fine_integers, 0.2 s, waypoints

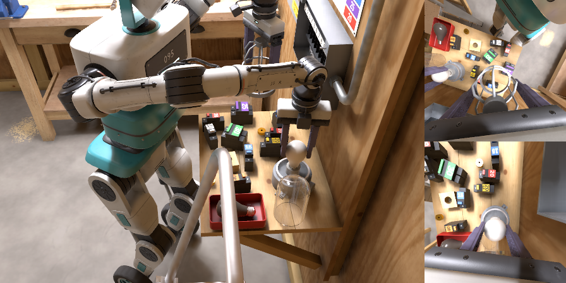R 533 11 126, 0 0 -100, 93 37 0, 58. L 350 170 253, 0 0 -100, -85 53 0, 106. Base. Camera 699 -778 902, -35 64 -69, 89 46 -2
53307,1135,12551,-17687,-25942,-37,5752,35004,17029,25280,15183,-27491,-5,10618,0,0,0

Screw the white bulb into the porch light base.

53379,941,12567,-17901,-25790,-30,6852,35031,16981,25268,15183,-27487,-14,9430,-17,-1,1
